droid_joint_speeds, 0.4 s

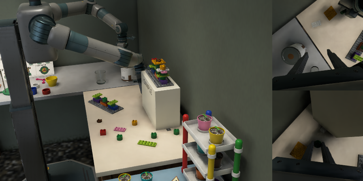R joints 65 3 -97 62 57 -81 -50, 658 -16 22, 13 -25 -96, -88 -47 0, 30. L joints 90 43 -112 105 -96 69 -146, 579 249 178, 0 0 -100, -48 -88 0, 80. Torso joints 862. Base. Camera 109 -1808 911, 24 88 -41, 96 -28 -5

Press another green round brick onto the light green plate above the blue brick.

[0.10, 0.07, -0.02, 0.22, 0.07, -0.09, 0.10, 1.00, 0.00, 0.00, 0.00, 0.01, 0.00, 0.00, 0.00, 0.38, -0.002, 0.000, 0.000, 0.000]
